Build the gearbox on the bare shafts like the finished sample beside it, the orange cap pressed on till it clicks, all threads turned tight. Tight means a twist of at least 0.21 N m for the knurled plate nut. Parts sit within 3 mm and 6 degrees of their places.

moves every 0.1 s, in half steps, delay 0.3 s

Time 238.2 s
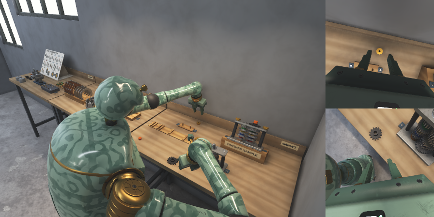C529 R521675424481586547593500537043e548641329 L557675547519595524580500440046e479632507

L484504490493462503500
L484504487493462503500
L486504486493462503500
L486504486493462501500
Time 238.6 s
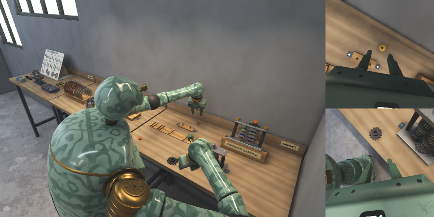C529 R521675424481586547593500537043e548641329 L554676545511596524592500460046e480632506

L484504487493464501500
L484504487493464501500
L486504486493462501500
L486506486492462499500
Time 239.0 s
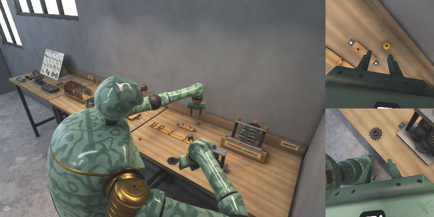C529 R521675424481586547593500537043e548641329 L551677542503598521599500487046e482632505

L486506486492462499500
L486504486493462498500
L486504486493462498500
L487504487493462498500
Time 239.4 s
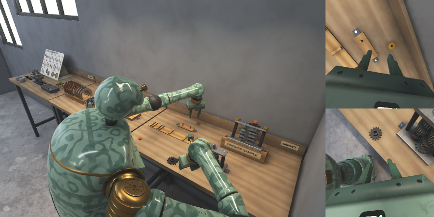C529 R521675424481586547593500537043e548641329 L548678539498599514598500518046e482632504

L489504486493464498500
L489504486495464497500
L487506487493462495500e480506516
L489508486493462495500
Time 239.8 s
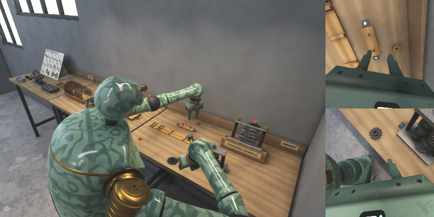C529 R521675424481586547593500537043e548641329 L545680536496600508589500545046e480634506

L489512486493464495500
L490518488495468497500
L491522492497476497500
L495524494497486497500
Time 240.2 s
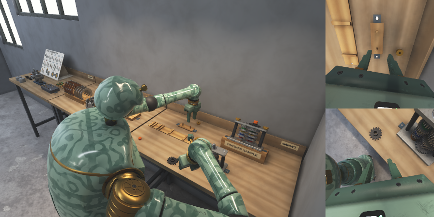C529 R521675424481586547593500537043e548641329 L543681533498600503574500567046e476636508

L497516497499494498500
hold
hold
L499498498500500500500
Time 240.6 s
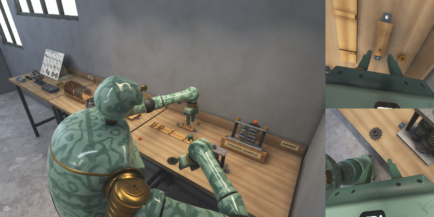C529 R521675424481586547593500537043e548641329 L542686532500600500563500578046e473639510

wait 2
L504512499
L510526497
L511538494
L509540495
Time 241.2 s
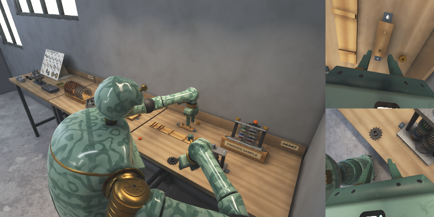C529 R521675424481586547593500537043e548641329 L542687532500600500562500578046e473640510

L503534497
L500522500
L498510501
hold
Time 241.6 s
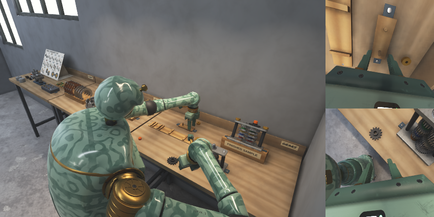C529 R521675424481586547593500537043e548641329 L544695531500600500562500578046e475642507

hold
L500506500500500500460
L500506500500500500460
L498506501503500500460
hold
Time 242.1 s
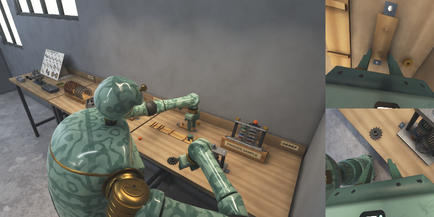C529 R521675424481586547593500537043e548641329 L544696531500600500562500578046e476643507

hold
hold
hold
hold
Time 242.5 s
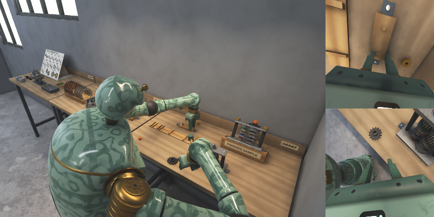C529 R521676424481586547593500537043e548641329 L545696532500600499562501578031e476642506

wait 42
L496498488502500499500
L501482479502498499500
L514464457502494499500
L532442425502490499500
L551424389499484498500
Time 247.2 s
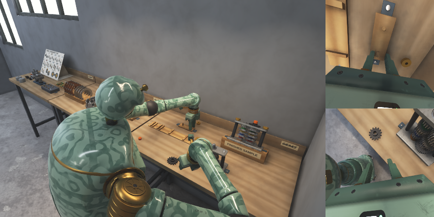C529 R521676424481586546593500537043e548641329 L545696532500600499562501578030e476642506

L477520535504502505500 B500500500
L456560585
hold
hold
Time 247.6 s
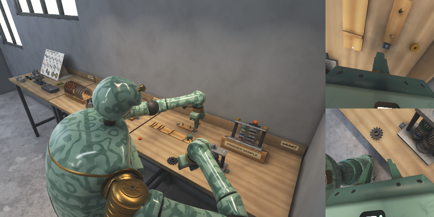C529 R520675423481586547593500537043e548641329 L551686518502600501558499582000e479640504

hold
L494480505503502500500
L495466507501506502500
L496460511504516505500
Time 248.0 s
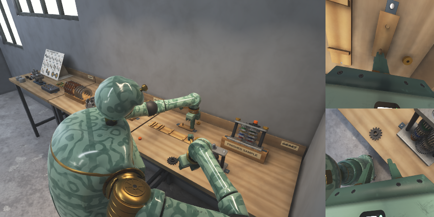C529 R521676424481586547593500537043e548641329 L545694530500600501560500580000e476643506

L499464514508526507540
L500472518510532510540
L504486515509534511540
L509492514509536508512
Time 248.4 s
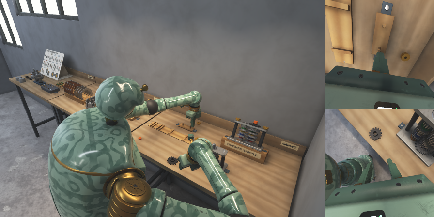C529 R521676424481586547593500537043e548641329 L545691530499600501565500576000e477641507

L509490514511536507500
L507490515511536507500
L507492515511536507500
L510492515511536504500
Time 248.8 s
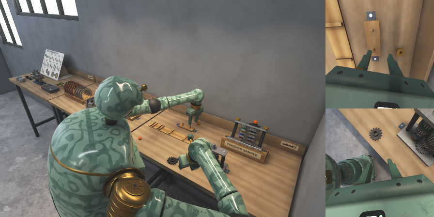C529 R521676424481586547593500537043e548641329 L546687534494599509581500558046e481637504

L510494515511534504500
L508492516511534504500
L510492515510534502500
L510492515511536501500
